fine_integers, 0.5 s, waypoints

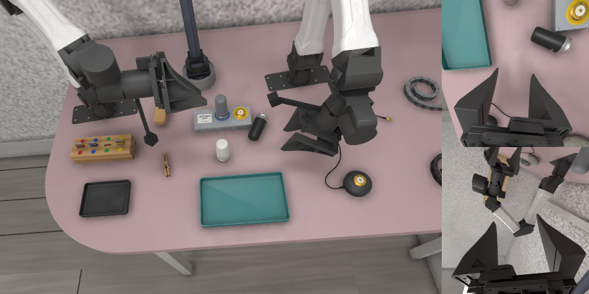R 254 -6 217, -6 99 -13, -83 -12 -55, 75. L 304 188 73, 0 -36 -93, -92 37 -15, 60. Camera 668 12 710, -50 2 -87, 15 99 -7
25371,-587,21713,-15766,7802,7742,7500,30390,18776,7344,15941,-24297,4595,6021

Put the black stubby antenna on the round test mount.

25371,-587,21713,-15766,7802,7742,7500,28582,16798,7560,9056,-29542,4740,6021
